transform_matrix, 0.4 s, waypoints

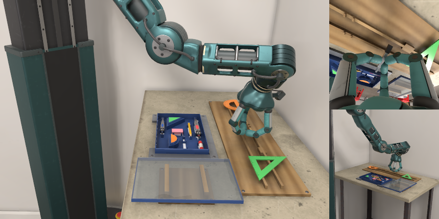R 420 252 32, -12 -11 -99, 64 -77 0, 6, tips 0 -14 136, 9 5 135, -8 5 135. Base. Camera 722 -433 427, -60 69 -41, 75 66 2
matrix: 0.762 0.636 -0.122 0.420 0.627 -0.772 -0.106 0.252 -0.161 0.004 -0.987 0.032; gripper: 0.006; thumb: 0.000 -0.014 0.136; index: 0.009 0.005 0.135; middle: -0.008 0.005 0.135
base: 0.000 0.000 0.000

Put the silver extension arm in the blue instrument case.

matrix: 0.923 0.369 -0.113 0.395 0.358 -0.928 -0.104 0.229 -0.143 0.055 -0.988 0.045; gripper: 0.000; thumb: 0.000 -0.008 0.132; index: 0.007 0.001 0.132; middle: -0.006 0.001 0.132
